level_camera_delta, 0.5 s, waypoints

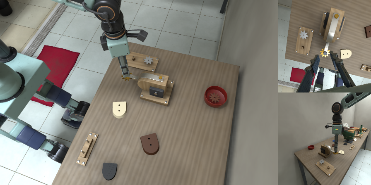R -93 623 442, 3 100 0, 20 0 -98, 42. Base. Camera 746, -5 88 47, 100 6 0

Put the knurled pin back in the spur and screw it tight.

R485447505495444484572 B500500500
